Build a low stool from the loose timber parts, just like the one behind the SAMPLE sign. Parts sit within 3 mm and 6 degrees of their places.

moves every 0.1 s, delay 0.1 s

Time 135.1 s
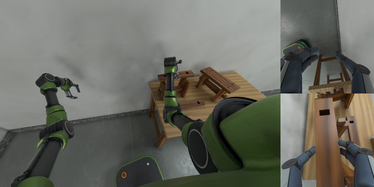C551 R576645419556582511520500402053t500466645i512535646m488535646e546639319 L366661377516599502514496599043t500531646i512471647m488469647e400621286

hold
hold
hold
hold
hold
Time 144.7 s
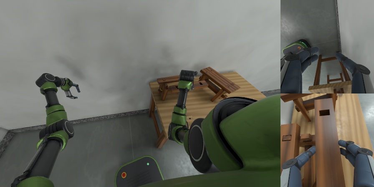C551 R594647391556582511519500402053t500466645i512536646m488536647e553652296 L366661378516599502514496599043t500531646i512471647m488469647e400621287

R456493536500499500500
R465505528
R475509520
R485507511
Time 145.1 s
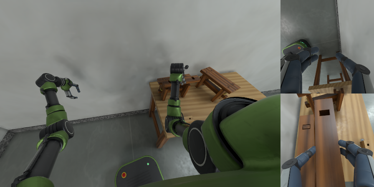C551 R582645402556582511520499402053t500466645i512536646m488536647e549647306 L366661377516599502514496599043t500531646i512471647m488469647e401621286

R493503505
hold
R499499499
hold
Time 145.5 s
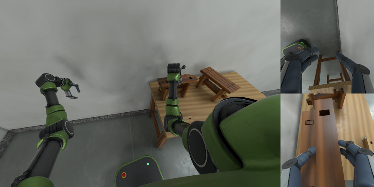C551 R579647404556582511520500402053t500466645i512536646m488536647e547647307 L366661377516599502514496599043t500531646i512471647m488469647e400621286

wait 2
R500499498
R500500498
R500502498
R500504499
R500505499
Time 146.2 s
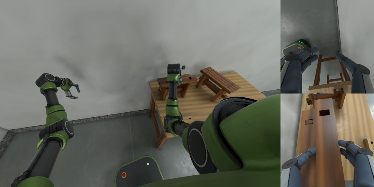C551 R579647404556582512520500402053t500466645i512536646m488536647e547647307 L366661377516599502514496599043t500531646i512471647m488469647e400621286

R499505499
R499505499
R499506498
R500505498
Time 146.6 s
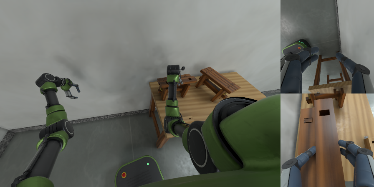C551 R579650404556582512520500402053t500466645i512536646m488536647e547648306 L366661377516599502514496599043t500531646i512471647m488469647e400621286

R500504498
hold
hold
hold
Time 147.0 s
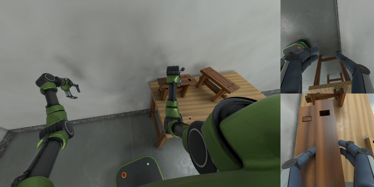C551 R579651404556582511520500402053t500466645i512536646m488536647e547648305 L366661377516599502514496599043t500531646i512471647m488469647e400621286

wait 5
R500499498t500514497i500488498m500488498
R500498498t500501500i500499500m500499500
Rt500499500i500501500m500501500
R500497499t500498500i500503500m500503500
R500496499t500497500i500504500m500504500
R500496499t500493500i500506500m500506500
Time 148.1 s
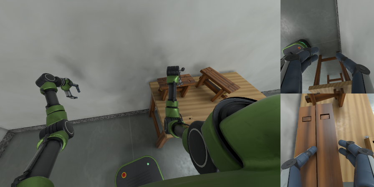C551 R579651404556582512520500402056t500464645i512537647m488537647e547648305 L366661377516599502514496599043t500531646i512471647m488469647e400621286

Rt500493501
hold
Rm500501500
hold
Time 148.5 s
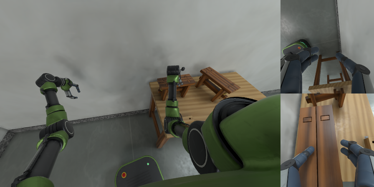C551 R579650404556582512520500402069t500457646i512542647m488543647e547648306 L366661377516599502514496599043t500531646i512471647m488469647e400621286

hold
R500497500
R499495502
R498493507
R497494512
R497496516
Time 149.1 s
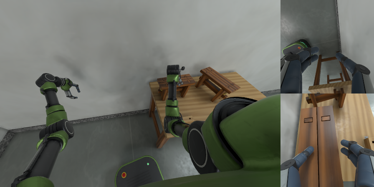C551 R579649405556582512520500402069t500456646i512543647m488543647e547647307 L366661378516599502514496599043t500531646i512471647m488469647e400621287

R496499518
R497502514
R498504509
R499504504
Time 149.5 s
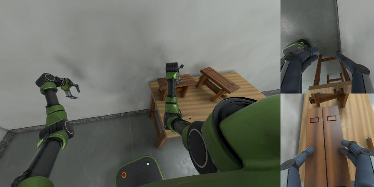C551 R578649410556582511520500402069t500456646i512543647m488543647e547645311 L366661377516599502514496599043t500531646i512471647m488469647e401621286

R500504501
hold
hold
hold
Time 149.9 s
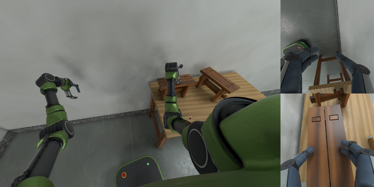C551 R577650412556582511520499402070t500456646i512543647m488543647e547645312 L366661378516599502514496599043t500531646i512471647m488469647e401621287

R500499499
R499495499
R495487498m500499500
R492478496
R489471490501501500500
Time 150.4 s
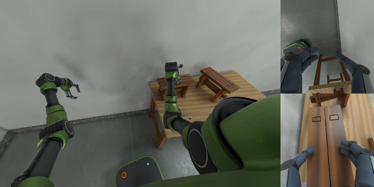C551 R577649412556582511520499402070t500456646i512543647m488543647e547644312 L366661377516599502514496599043t500531646i512471647m488469647e400621286

R489467482500502500500
R494468470500504500500
R500471458500505500500
R509477445500507500500
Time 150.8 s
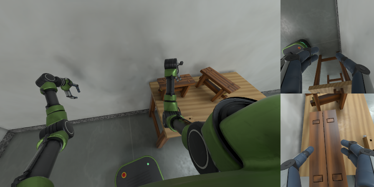C551 R574639407556582511519500402069t500456646i512543647m488543647e545644313 L366661377516599502514496599043t500531646i512471647m488469647e401621286

R517481435500509500500
R523485428499510500500
R525486427499510500500
R523488432499510500500
